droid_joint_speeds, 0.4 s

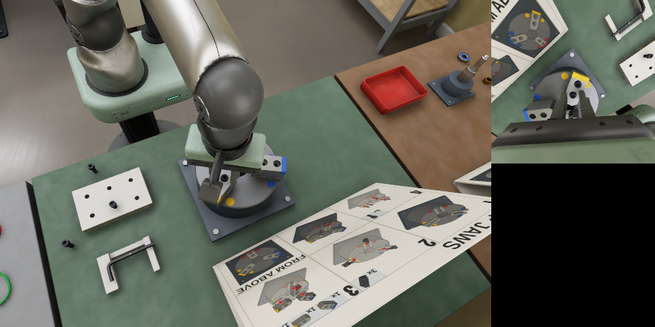R joints -25 16 -16 101 5 64 42, 505 103 136, 0 0 -100, -55 -83 0, 22. Torso joints 430. Base. Camera 692 3 618, -36 27 -89, 45 89 9

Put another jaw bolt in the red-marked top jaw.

[0.09, -0.46, -0.04, 0.48, -0.17, -0.51, -0.36, 0.80, 0.000, 0.000, 0.000, 0.000]
